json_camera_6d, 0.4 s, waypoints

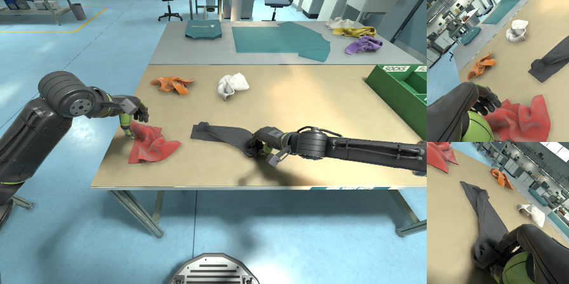R 161 29 651, -11 50 86, -50 -78 39, 6, tips 16 42 120, 21 63 125, 4 64 124, -13 61 122, -28 63 110. L -227 -46 543, 0 61 79, -22 77 -59, 54, tips 15 -12 124, 21 -81 125, 4 -81 125, -13 -82 122, -28 -84 109. Base. Head 0 50. Camera 1334, 0 -64 -77
{"right": {"position": [0.161, 0.029, 0.651], "rotation": [-0.862, 0.386, -0.329, -0.496, -0.778, 0.386], "gripper": 0.006, "thumb": [0.016, 0.042, 0.120], "index": [0.021, 0.063, 0.125], "middle": [0.004, 0.064, 0.124], "ring": [-0.013, 0.061, 0.122], "little": [-0.028, 0.063, 0.110]}, "left": {"position": [-0.227, -0.046, 0.543], "rotation": [0.976, 0.172, -0.137, -0.220, 0.775, -0.593], "gripper": 0.054, "thumb": [0.015, -0.012, 0.124], "index": [0.021, -0.081, 0.125], "middle": [0.004, -0.081, 0.125], "ring": [-0.013, -0.082, 0.122], "little": [-0.028, -0.084, 0.109]}, "base": [0.000, 0.000, 0.000], "head": [0.001, 0.872]}

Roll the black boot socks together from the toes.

{"right": {"position": [0.159, 0.028, 0.654], "rotation": [-0.862, 0.386, -0.328, -0.496, -0.776, 0.391], "gripper": 0.000, "thumb": [0.019, 0.065, 0.108], "index": [0.020, 0.044, 0.117], "middle": [0.004, 0.055, 0.121], "ring": [-0.013, 0.059, 0.122], "little": [-0.028, 0.061, 0.110]}, "left": {"position": [-0.227, -0.046, 0.543], "rotation": [0.976, 0.172, -0.137, -0.220, 0.775, -0.593], "gripper": 0.055, "thumb": [0.015, -0.012, 0.124], "index": [0.021, -0.081, 0.125], "middle": [0.004, -0.082, 0.125], "ring": [-0.013, -0.082, 0.122], "little": [-0.028, -0.084, 0.109]}, "base": [0.000, 0.000, 0.000], "head": [0.000, 0.872]}
